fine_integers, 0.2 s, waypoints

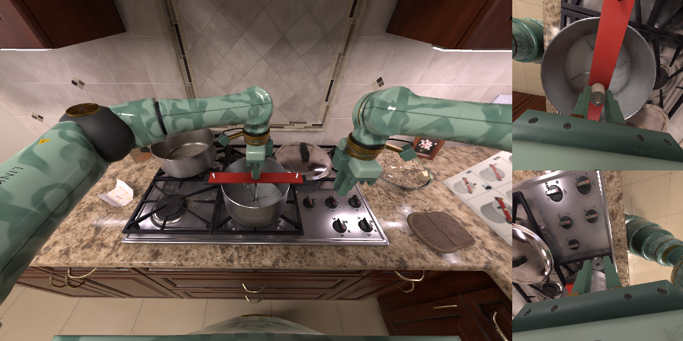R 401 -223 244, 0 0 -100, -100 -1 0, 22. L 489 1 213, 0 0 -100, 100 -2 0, 25. Base. Head 0 45. Camera 112 0 594, 71 0 -71, 0 -100 0
40089,-22269,24394,-22234,22105,4,2200,48865,84,21341,-22438,-21978,-10,2453,0,0,0,13,7845

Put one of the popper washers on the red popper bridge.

40057,-22222,24376,-22234,22100,8,0,49539,-168,21391,-22460,-21991,27,0,-5,-42,-3,47,7845
